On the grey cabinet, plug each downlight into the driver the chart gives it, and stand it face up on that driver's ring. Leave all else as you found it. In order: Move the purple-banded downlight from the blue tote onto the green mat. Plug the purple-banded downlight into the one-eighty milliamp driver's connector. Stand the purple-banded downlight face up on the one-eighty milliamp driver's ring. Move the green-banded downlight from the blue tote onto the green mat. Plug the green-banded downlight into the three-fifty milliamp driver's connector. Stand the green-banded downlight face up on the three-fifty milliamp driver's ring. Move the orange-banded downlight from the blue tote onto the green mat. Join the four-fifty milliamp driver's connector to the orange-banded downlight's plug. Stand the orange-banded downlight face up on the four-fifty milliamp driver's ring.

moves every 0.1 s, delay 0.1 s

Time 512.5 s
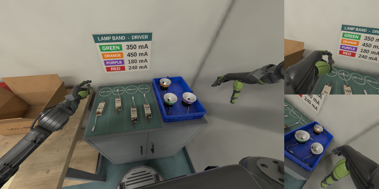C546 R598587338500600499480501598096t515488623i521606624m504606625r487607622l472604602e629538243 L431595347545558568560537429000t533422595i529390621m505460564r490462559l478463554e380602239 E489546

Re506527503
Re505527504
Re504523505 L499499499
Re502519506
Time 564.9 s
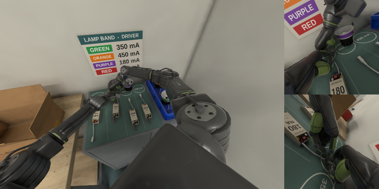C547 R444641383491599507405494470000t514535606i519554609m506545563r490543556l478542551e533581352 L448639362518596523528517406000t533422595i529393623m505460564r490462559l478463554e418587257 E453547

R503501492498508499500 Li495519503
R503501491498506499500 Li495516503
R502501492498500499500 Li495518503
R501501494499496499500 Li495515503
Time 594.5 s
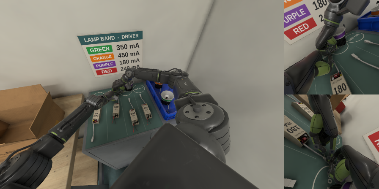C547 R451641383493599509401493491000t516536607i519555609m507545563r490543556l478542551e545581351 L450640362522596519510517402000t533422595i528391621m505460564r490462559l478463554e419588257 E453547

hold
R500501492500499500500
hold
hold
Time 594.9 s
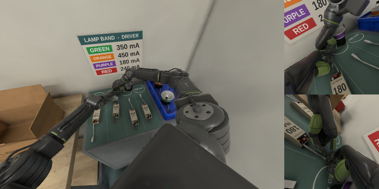C547 R451641383492599510401493491000t516536607i519555609m507545563r490543556l478542551e545581351 L450640362522596519510517402000t533422595i528391621m505460564r490462559l478463554e419588257 E453547

R499501496
R499501499 Li497515504
R499501501
L499515495492499501500
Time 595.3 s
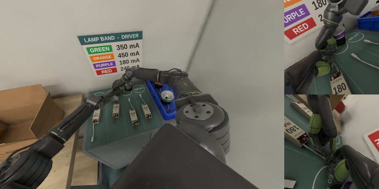C546 R451641384492599509401493490000t517535607i519555609m507545563r490543556l478542551e544581352 L450640363522596519510517402000t533422595i529389621m505460564r490462559l478463554e419588258 E453547

R499501501 Li496516505
Li496516505
L499515496
hold
Li496517505
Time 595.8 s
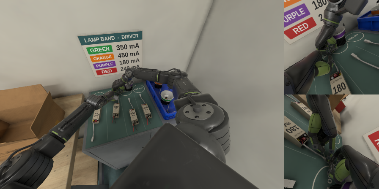C546 R451641384492599509401493490000t517535607i519555609m507545563r490543556l478542551e543581352 L450640363522596519511517402000t533422595i529390621m505460564r490462559l478463554e419588258 E453547

hold
R499501502
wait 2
R499501501t503510495i502490494 Li496517505
R499501500t499500500i500499500
Rt500498500i500502500 Li496518505
Rt500496500i499505500
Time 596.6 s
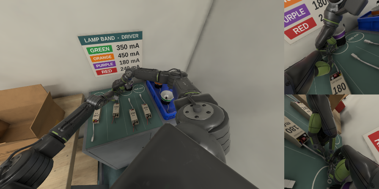C546 R451641384492599509401493490001t517534607i519555609m507545563r490543556l478542551e543581352 L450640363522596519511517402000t533422595i529390621m505460564r490462559l478463554e419588258 E453547

Rt500491500i498513499m500499503r500499502l500499501 L499516495
Rt500490501m500499507r500498504l500499504
Rt500493499i499506499m500498507r500499503l500499503
Rt501496500m500499507r500499506l501499505
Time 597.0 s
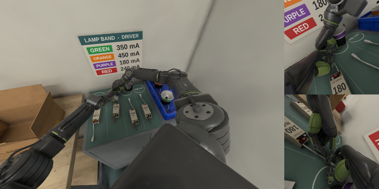C546 R451641384493599509401493490016t517525607i517567608m507544569r490541560l478540554e544582352 L450640363522596519511517402000t533422595i529390621m505460564r490462559l478463554e419588258 E453547

Rm500500505l500500503
Rt501503500r500499505l500500503
Rt500502500i500502500r500500502l501499503 L499515495
R500498500t500502500r500500502 L499513495
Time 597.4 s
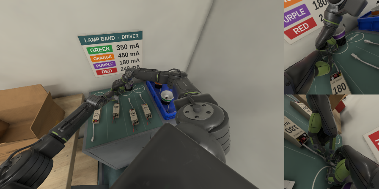C546 R451642384493599509401493490015t518525606i517567608m507544574r490540565l478540558e544582352 L450640363522596519511517402000t533422595i529390621m505460564r490462559l478463554e419588258 E453547

R499495500i500501500r500500501 L499509495
R497491499 L499501495
R495486497 L499493494
R492480496 L499482491
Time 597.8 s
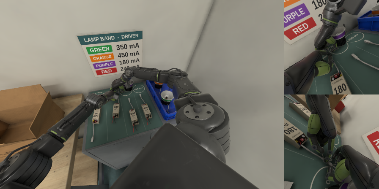C547 R450638383493599509401493490015t517526606i517568608m507544574r490540566l479539560e544580351 L450638361522596516511513401000t533422595i527397624m505460564r490462559l478463554e419586257 E453547

R491474495500501500500 L499471487i498514502
R491467494500503500500 L499461484i502493498e483479497
R494462495499505500500 L498458481i503485496e479471495
R497459497499508501500 L498456478i503485496e478468494
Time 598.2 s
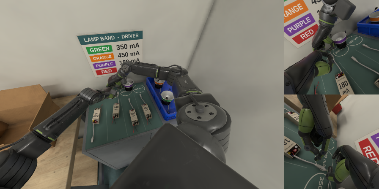C547 R447626382493599509400493495015t517526606i517568608m507544574r490540566l479539560e543576352 L450624355521597513511511401000t533422595i527399624m505460564r490462559l478463554e411578254 E453547

R500459499499510501500 L497456477500500500500i502491497e478472489
R504464500499511501500 L493460476503498501500e478480484
R508470502498513501500 L488463476506496501500
R511480503498515502500 L482469477510493501500
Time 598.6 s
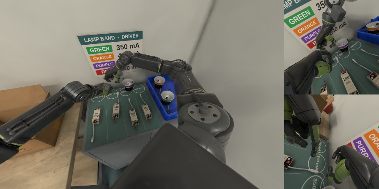C547 R448611382493599508401492512015t517526606i517568608m507544574r490540566l479539560e546570353 L447607346519596518514516402000t533422595i529391621m505460564r490462559l478463554e400569247 E453547

R513487504498517502500 L478474478513492502500
R514492504498518502500 L476478478514491503500e482512472
R515493504498518502500t499494501i499506500 L475479479515490503500
R514495504497517501500t498487506i498517509 L475480480515490503500
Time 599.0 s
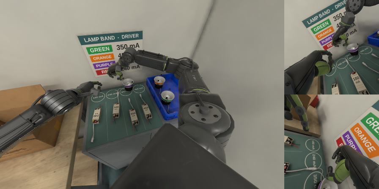C547 R454607385492599507408490537016t517525607i517569608m507544574r490540566l479539560e553568352 L436596338511591540526537411000t533422595i529391621m505460564r490462559l478463554e392573234 E453547

R512495503497518501500t499482514i498526518 L475480479515490503500
R509495503498518502500t498476516i499522515 L475479479515490503500
R508496503498518502500t499481511i500511507 L475480480515490503500
R508497502498518501500t501490504i500504501 L478482482514491503500e494510478
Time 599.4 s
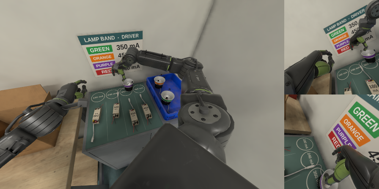C547 R458605387491599505421490561056t515499624i515596625m507544574r490540566l479539560e556567352 L425587330499579561536557426000t533422595i529391621m505460564r490462559l478463554e388579222 E453547

R508497501498518501500t500497500e500497500 L482485485512493503500
R507496502498518502500t500499500e498497501 L487490489508495502500
R507496502498518502500e497498501 L491493492505496501500
R507497502497518501500
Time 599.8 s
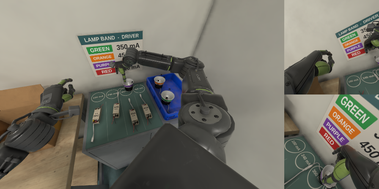C547 R462604389490599504441491580061t515496624i515598625m507544574r490540566l479539560e556566352 L418582326491571570540567437000t533422595i529391621m505460564r490462559l478463554e387581216 E453547

R507497502498517501500
R507497502498517501500
R507496501498518502500
R507496501498518502500
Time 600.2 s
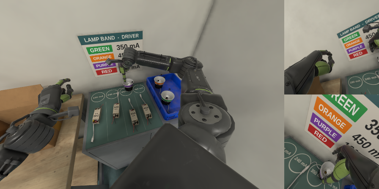C547 R465603390489599503465493593061t515495624i515598625m507544574r490540566l479539560e554566352 L418582326491570570540567438000t533422595i529391621m505460564r490462559l478463554e387581216 E453547

R508497502498518501500
R508497502497518501500
R507496502497518501500
R507496502498518501500
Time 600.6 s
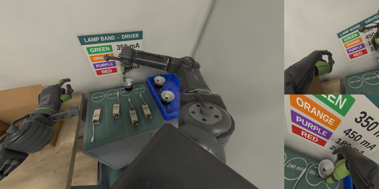C547 R468603392488599502491497600061t515495624i515598625m507544574r490540566l479539560e551567353 L418582326491570570540567438000t533422595i529391621m505460564r490462559l478463554e387581216 E453547

R507496502498517502500
R506497501498515501500
R506497501499513501500
R504497500499510501500
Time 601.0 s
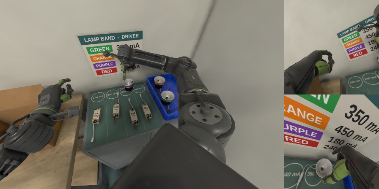C547 R471602393486599503515499599061t515495624i515598625m507544574r490540566l479539560e549567353 L418582326491570570540567438000t533422595i529391621m505460564r490462559l478463554e387581216 E453547

R502498499499506500500
R501499499500503500500
hold
hold
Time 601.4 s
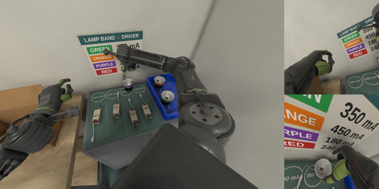C547 R471602393486599503521500598061t515495624i515598625m507544574r490540566l479539560e548567354 L418582326491570570540567438000t533422595i529391621m505460564r490462559l478463554e387581216 E453547

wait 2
R500498498
R500498497 L500500498
hold
R500498498
R500498498 L500499499
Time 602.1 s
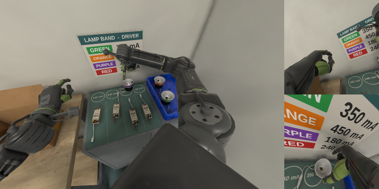C547 R471601393486599503521500598061t515495624i515598625m507544574r490540566l479539560e548567354 L418582326491570570540567438000t533422595i529391621m505460564r490462559l478463554e387581216 E453547

hold
hold
Rt500499500i501501500m499500505r500500501
Rt500497500i503504500m499502521r500497512l500499504
Rt500494499i505506499m498523542r498512541l500501526
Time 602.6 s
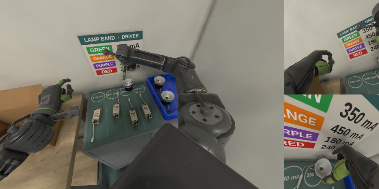C547 R471601393486599503521500598063t515494624i516600625m506543581r490539569l479538561e548567354 L418582326491570570540567438000t533422595i529391621m505460564r490462559l478463554e387582216 E453547

Rt500494499i505506499m498555544r497539553l497524546
Rm499553528r497565540l492559539
Rm500536508r499548517l492563516
Rm500517500r501526501l496540497
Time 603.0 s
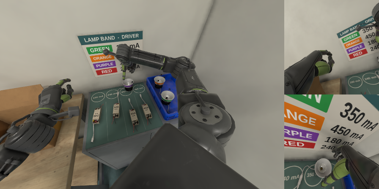C547 R471601393486599503521500598096t515488623i521605624m504598625r487595624l472589609e548567354 L418582326491570570540567438000t533422595i529391621m505460564r490462559l478463554e387582216 E453547

Rm500509500r500512498l500515494
Rt500502501i500498501m500502500r500506498l501503498
R500502499500501499500m500499500
R500507499499503497500e492498502
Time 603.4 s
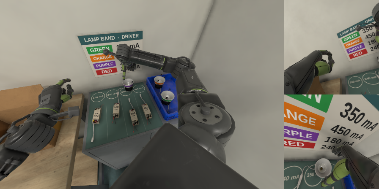C547 R471602393487599503521500598096t515489624i521603625m504604625r487604622l472602603e547567354 L418582326491570570540567438000t533422595i529391621m505460564r490462559l478463554e387582216 E453547

R499515500498506495500l500500501e486502502
R497523501498510494500i500501500l500499501e478508502
R497528500498511493500l499500500
R497528500498509493500
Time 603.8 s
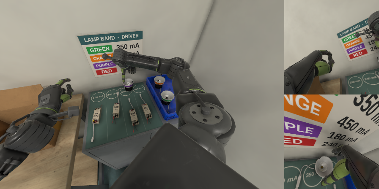C547 R471611394496600501533501594096t515490624i521603625m504604625r487604622l472601604e540570354 L418582326491570570540567438000t533422595i529391621m505460564r490462559l478463554e387581216 E453547

R498524500499506495500l500501499
R500520499
R501515498
R501509498
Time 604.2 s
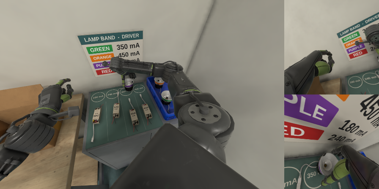C547 R471621394500600500538500592096t515490624i521603625m504604625r487604622l473599605e536573354 L418582326491570570540567438000t533422595i529391621m505460564r490462559l478463554e387581216 E453547

R500504498500500500500
hold
hold
Rt500509500i500495500m500493500r500493500l499493503
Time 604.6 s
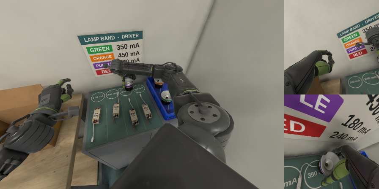C547 R471622394500600500539500592096t515491624i521603625m504604625r487604622l473599605e536574354 L418582326491570570540567438000t533422595i529391621m505460564r490462559l478463554e387581216 E453547

Rt500514501i500499500m500488500r500488500l500488504
Ri500502499m500488500r500488500l500488503
Rt500511500m500488500r500488500l500495500
Rt499500500i500503499m500501500r500501500l499508497
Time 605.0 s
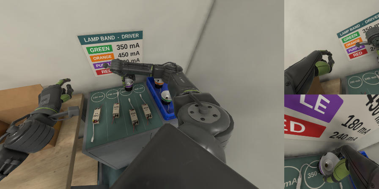C547 R470622394500600500538500592078t515503625i521600626m504591625r488590622l473584611e536574354 L418582326491570570540567438000t533422595i529391621m505460564r490462559l478463554e387581216 E453547

R500499499t500506501i500498501m500501500l499511496
Rt500512501i500494502m500499500r500505500
Rt501517500i500493502m500497500
Rt501514500i500492502m500497500l500501500
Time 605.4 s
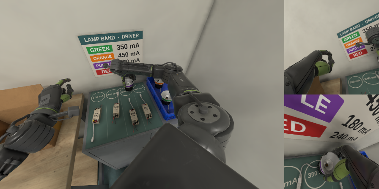C547 R470622394500600500538500592075t515505625i521600626m504592625r487594622l472595607e536574354 L418582326491570570540567438000t533422595i529391621m505460564r490462559l478463554e387581216 E453547

Rt501514500i500491502m500496500r500499500l500499501
Rm500495500
hold
Ri499491502r500499500
hold
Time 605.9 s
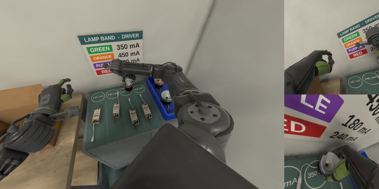C547 R470622394500600500538500592074t515506625i521599626m504591626r488592622l472594608e536574354 L418582326491570570540567438000t533422595i529391621m505460564r490462559l478463554e387581216 E453547

hold
R499498497500498500500
R496496494500496500500
R491493490500492500500
R487490488500488500500
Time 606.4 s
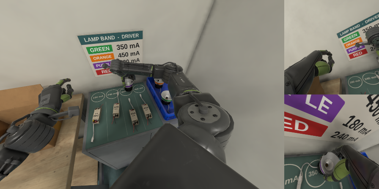C547 R468621391500600500530500595074t515506625i521599626m504591626r488592622l472594608e536574353 L418582326491570570540567438000t533422595i529391621m505460564r490462559l478463554e387581216 E453547

R485489486500485500500
R483490486500483500500
R481492487500482500500
R480494488500481500500e497495501
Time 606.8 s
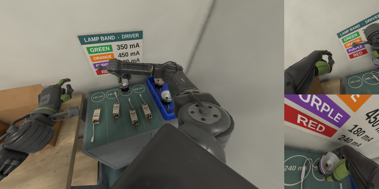C547 R461618387501600500508500600074t515506625i521599626m504591626r488592622l472594608e536573354 L418582326491570570540567438000t533422595i529391621m505460564r490462559l478463554e387581216 E453547

R479496490500481500500
R479497491500482500500
R479498491500482501500 L500499498
R480497492500482501500
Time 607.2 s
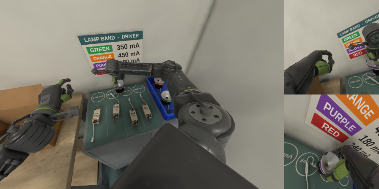C547 R452618383501600500480500598074t516506625i521599626m504591626r488592622l472594608e534572354 L418582326491570570540567438000t533422595i529391621m505460564r490462559l478463554e387581216 E453547

R480497492500482500500
R479497492501482500500
R479498492501482500500
R480498492500482500500
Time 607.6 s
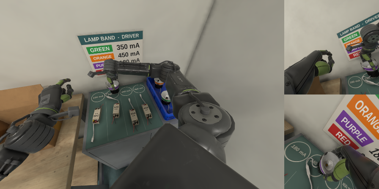C547 R443618380501600500455500589074t516506625i521599626m504591626r488592622l472594608e532572354 L418582326491570570540567438000t533422595i529391621m505460564r490462559l478463554e387581216 E453547

R480497492500482500500
R479497493500482501500
R479497493500482501500e489497500
R479498494500482500500
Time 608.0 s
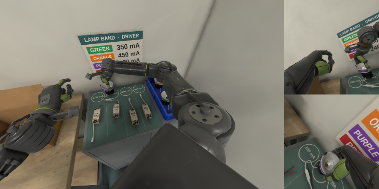C547 R434617378500600500432500574074t516506625i521599626m504591626r488592622l472594608e528572354 L418582326491570570540567438000t533422595i529391621m505460564r490462559l478463554e387581216 E453547

R479498494500482500500
R479498493500482500500
R482498494501484501500
R483499494501485501500
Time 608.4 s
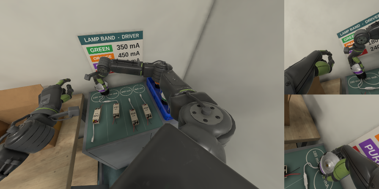C547 R425617376500600500415500553074t516506625i521599626m504591626r488592622l472594608e522572353 L418582326491570570540567438000t533422595i529391621m505460564r490462559l478463554e387581216 E453547

R486501494500487500500
R488501495500489500500
R490502495500491500500
R491503495500492500500
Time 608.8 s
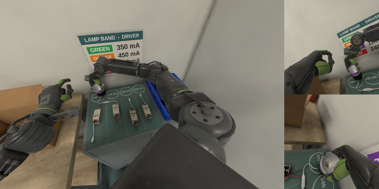C547 R420619374501600500407500538074t515506625i521599626m504591626r488592622l472594608e517573352 L418582326491570570540567438000t533422595i529391621m505460564r490462559l478463554e387581216 E453547

R491503495500492501500
R491502496500492501500
R493502496501493500500
R494502496501494500500
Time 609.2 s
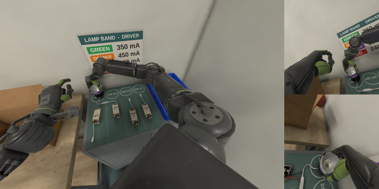C547 R416621372500600501403500525074t515506625i521599626m504591626r488592622l472594608e514574351 L418582326491570570540567438000t533422595i529391621m505460564r490462559l478463554e387581216 E453547

R496501497500496500500
R497500498500498500500
R498499497500499500500
R500499498
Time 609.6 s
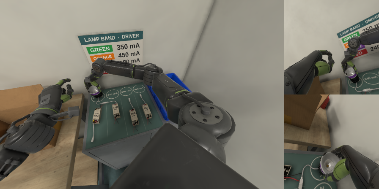C547 R414621372500600500402500522074t515506625i521598627m504591626r488592622l472594608e512574350 L418582326491570570540567438000t533422595i529391621m505460564r490462559l478463554e387581216 E453547

hold
hold
R500500499
R500502499
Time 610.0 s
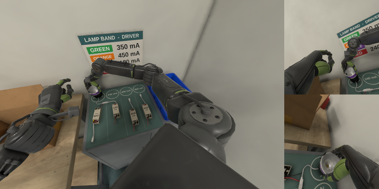C547 R414622372500600500403500522074t515506625i521598627m504591626r488592622l472594608e512574350 L418582326491570570540567438000t533422595i529391621m505460564r490462559l478463554e387581216 E453547

R500503499500499500500
R500504499t501510500i499494502m501497500
Rt500503500i500498501m500499500
R501503498500500499500t500498500i500501500m500501500r500501500l500501500
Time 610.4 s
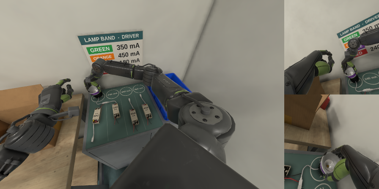C547 R414622373499600500402499521073t515507625i520599626m504591626r488592622l472594608e511575350 L418582326491570570540567438000t533422595i529391621m505460564r490462559l478463554e387581216 E453547

Rt500495500i501501500m500504500r500504500l500503499
Rt500494500i500501500m500506500r500506500l500505498
Rt500486499i500503499m500511500r500509500l500508496
Rt500485498i500504499r500508500
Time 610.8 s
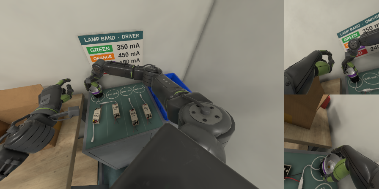C547 R414623372500600500402500521085t515499625i521600626m504598626r487599622l472598606e511575350 L418582326491570570540567438000t533422595i529391621m505460564r490462559l478463554e387581216 E453547

Rt500487497i500504499l500504498
Rt500497499i500501500
Rt500501500
Rt500503501
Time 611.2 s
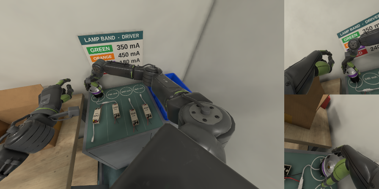C547 R414623372500600500402500521096t515489623i521603625m504603626r487604622l472602604e511575350 L418582326491570570540567438000t533422595i529391621m505460564r490462559l478463554e387581216 E453547

R501496499
R501492499
R501486499
R500481498
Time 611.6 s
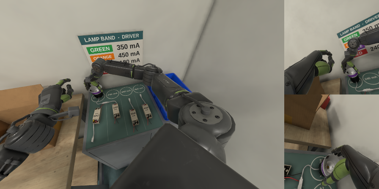C547 R414619372500600500402500521096t515491624i521602626m504603626r487604622l472602604e512574350 L418582326491570570540567438000t533422595i529391621m505460564r490462559l478463554e387581216 E453547

R500474498e497486502
R500469498
R501468499
R501471498
